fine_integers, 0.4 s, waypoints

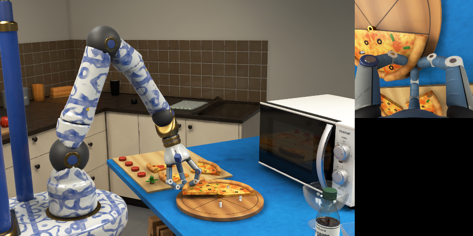R 432 -9 34, 19 -28 -94, -61 72 -33, 17, tips 0 -21 132, 12 9 131, -11 9 131. Base. Camera -163 -1212 579, 41 88 -22, 90 -43 -2
43169,-881,3374,-10388,28322,-5064,1720,0,-2116,13226,1161,859,13096,-1134,855,13089,0,0,0

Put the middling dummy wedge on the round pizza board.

43215,-879,2087,-10337,28208,-5312,207,0,-1197,12729,1117,102,12811,-1117,-25,12779,1,-3,1
